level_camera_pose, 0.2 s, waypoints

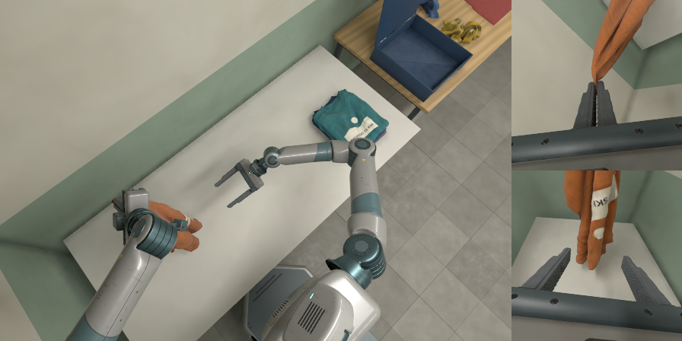R -139 1283 366, -76 44 -47, -53 -1 85, 95. L -355 800 206, -60 68 43, -5 50 -86, 4. Base. Camera 2425, -1 94 35, 100 1 0
R465821342424544453447499585095 L411700302440568543495550414004 B500500500

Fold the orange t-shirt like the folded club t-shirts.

R466823343425545452446499584095 L412701301443570544478538410000
